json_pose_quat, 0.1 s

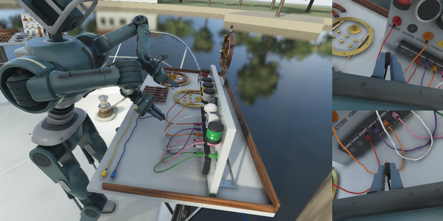R 440 63 967, 82 -11 -56, -31 -91 -27, 13. L 490 209 1082, 78 23 -59, 29 -96 0, 13. Base. Camera 516 -734 1494, -6 85 -52, 99 10 6
{"right": {"position": [0.440, 0.063, 0.967], "rotation": [0.048, -0.860, 0.204, -0.465], "gripper": 0.013}, "left": {"position": [0.490, 0.209, 1.082], "rotation": [0.066, -0.881, -0.130, -0.450], "gripper": 0.013}, "base": [0.000, 0.000, 0.000]}

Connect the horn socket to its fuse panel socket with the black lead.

{"right": {"position": [0.448, 0.125, 0.967], "rotation": [0.115, -0.873, 0.128, -0.457], "gripper": 0.000}, "left": {"position": [0.508, 0.192, 1.089], "rotation": [0.023, -0.890, -0.045, -0.454], "gripper": 0.000}}
